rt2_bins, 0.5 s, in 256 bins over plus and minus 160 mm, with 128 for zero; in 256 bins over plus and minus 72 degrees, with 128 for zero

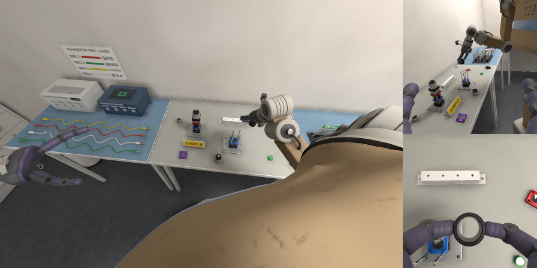R 315 -455 163, 38 -32 -86, -64 -77 0, 29, tips 0 -24 130, 0 22 130. L 375 159 332, -23 -97 -7, -96 24 -12, 126, tips 0 75 146, 0 -74 147. Base. Camera 77 -36 647, 50 -29 -81, -50 -87 0

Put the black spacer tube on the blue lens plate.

0 133 179 124 127 128 133 227 128 128 128 128 128 128 128 128 128 128 128 128 0 128 128 128 128 128 128 128 128 128
